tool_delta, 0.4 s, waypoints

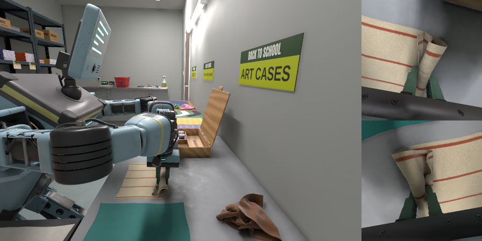R -62 382 626, -5 99 12, -100 -4 -7, 19. L -68 382 732, -4 99 -12, 100 5 7, 18. Base. Camera 398, 0 23 97, 100 -2 0

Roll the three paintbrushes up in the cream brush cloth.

R501501501501500500496 L500500500499500500496 B500500500
